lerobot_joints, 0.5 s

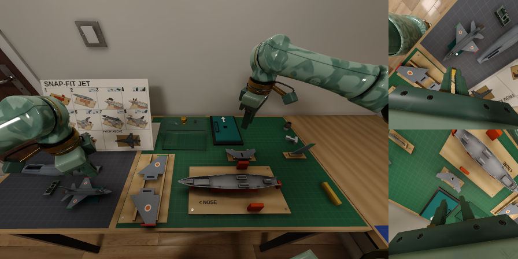R joints 106 60 -84 108 138 -122 56, 484 -300 982, 0 1 -100, -57 82 1, 30. L joints 88 48 -72 113 127 -124 36, 475 212 917, 1 0 -100, 94 34 1, 9. Torso joints 248. Base. Camera 185 -23 1287, 70 -20 -68, -28 -96 0
{"right_j1.pos": 106.3, "right_j2.pos": 59.6, "right_j3.pos": -83.7, "right_j4.pos": 108.0, "right_j5.pos": 137.9, "right_j6.pos": -122.2, "right_j7.pos": 56.2, "right_grip.pos": 27, "left_j1.pos": 87.5, "left_j2.pos": 47.5, "left_j3.pos": -72.3, "left_j4.pos": 112.9, "left_j5.pos": 126.8, "left_j6.pos": -124.3, "left_j7.pos": 36.5, "left_grip.pos": 8, "t1.pos": 247.8, "forward.pos": 0.0, "left.pos": 0.0, "turn_left.pos": 0.0}

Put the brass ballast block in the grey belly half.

{"right_j1.pos": 106.6, "right_j2.pos": 59.6, "right_j3.pos": -83.9, "right_j4.pos": 108.0, "right_j5.pos": 138.1, "right_j6.pos": -122.2, "right_j7.pos": 56.9, "right_grip.pos": 27, "left_j1.pos": 90.2, "left_j2.pos": 28.8, "left_j3.pos": -76.8, "left_j4.pos": 114.0, "left_j5.pos": 127.3, "left_j6.pos": -124.9, "left_j7.pos": 40.0, "left_grip.pos": 7, "t1.pos": 247.3, "forward.pos": 0.1, "left.pos": -0.1, "turn_left.pos": 0.0}
